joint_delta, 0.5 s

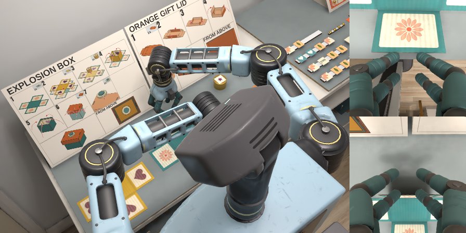R joints 85 27 -94 72 -94 81 -45, 572 -143 921, 5 0 -100, 1 -100 0, 23, tips 19 -20 131, 19 20 131, -19 20 131, -19 -19 131. L joints 85 -11 -97 83 -92 83 5, 329 -147 921, -5 -1 -100, 2 -100 1, 23, tips 18 20 132, 19 -19 131, -19 -20 131, -19 20 131. Torso joints 717. Base. Camera -109 202 1870, 53 -29 -80, -57 -82 -8

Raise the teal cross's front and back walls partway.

R516550506605520541550501t500501500i500500500m500500500r500499500 L524500514450503514445501t501500499i500499501m500499499r500501499 B500500500
